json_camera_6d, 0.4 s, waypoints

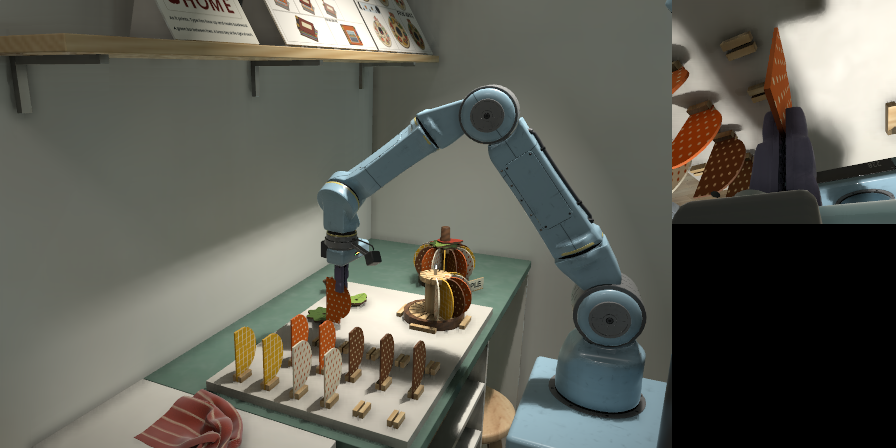R 11 130 1217, -1 96 27, 57 -22 79, 2. Base. Camera 581, 0 -97 -26
{"arm": {"position": [0.011, 0.130, 1.217], "rotation": [-0.821, -0.159, 0.548, 0.571, -0.217, 0.792], "gripper": 0.002}, "base": [0.000, 0.000, 0.000]}

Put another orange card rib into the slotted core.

{"arm": {"position": [0.123, 0.124, 1.238], "rotation": [-0.070, -0.268, 0.961, 0.998, -0.022, 0.066], "gripper": 0.000}, "base": [0.000, 0.000, 0.000]}
